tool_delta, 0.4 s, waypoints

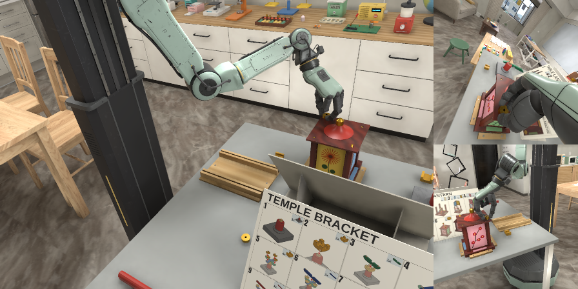R 312 625 962, 0 100 0, 57 0 -82, 16, tips 19 38 148, 31 73 151, 8 74 149, -13 52 67. Base. Camera 824, -7 60 80, 99 11 0

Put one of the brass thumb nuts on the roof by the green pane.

R502500500499500576485t504514496i498489496m500495498r500500500 B500500500
